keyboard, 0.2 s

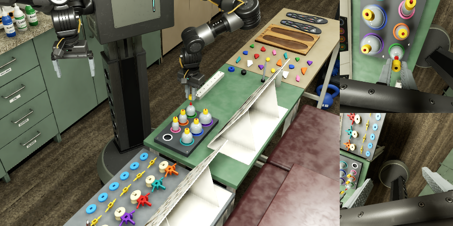R -354 743 1130, 0 100 0, -100 0 -3, 110. L 68 1001 1318, 0 100 -1, -82 1 57, 20. Base. Camera 1125, -2 64 77, 100 2 0

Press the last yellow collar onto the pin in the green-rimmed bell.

L> f6 x10
